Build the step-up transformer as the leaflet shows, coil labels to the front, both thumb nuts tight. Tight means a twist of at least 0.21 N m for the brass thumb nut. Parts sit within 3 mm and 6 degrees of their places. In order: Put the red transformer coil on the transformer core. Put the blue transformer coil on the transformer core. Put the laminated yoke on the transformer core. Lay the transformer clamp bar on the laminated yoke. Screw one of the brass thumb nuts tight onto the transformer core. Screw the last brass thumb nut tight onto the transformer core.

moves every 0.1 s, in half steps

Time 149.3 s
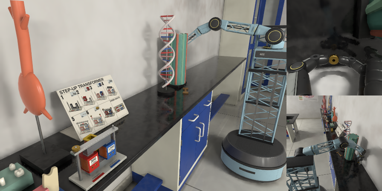C519 R587635787500600501431500428025t500473658i530599675m500522660r470595676e675501749

R550468529500502500500e533446530
R573458534498504499500e542428531
R595448529497508501500
R607444517500512500500
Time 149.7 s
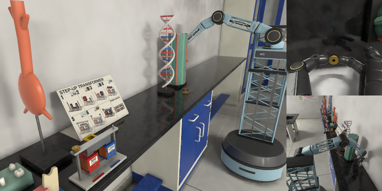C519 R602626793499600500428500431025t500473658i530599675m500522660r470595676e683487755

R614440498500512500500
R613440478498512499500
R608442459498512499500
R602444446499512497500
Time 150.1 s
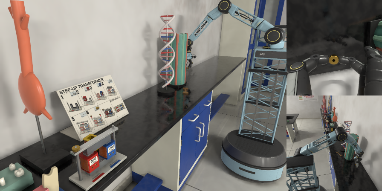C519 R624614788498600500422499437025t500473658i530599675m500522660r470595676e695463753

R592446428499510497500
R583448415499510497500
R575450406498508496500
R568452399498506496500
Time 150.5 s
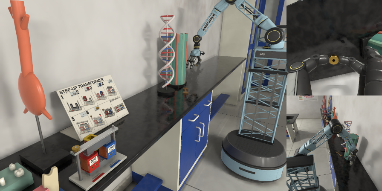C519 R641604772499600500418499443025t500473658i530599675m500522660r470595676e704444743

R559454393
R553456389499502497500
R546458385499502497500
R541458382
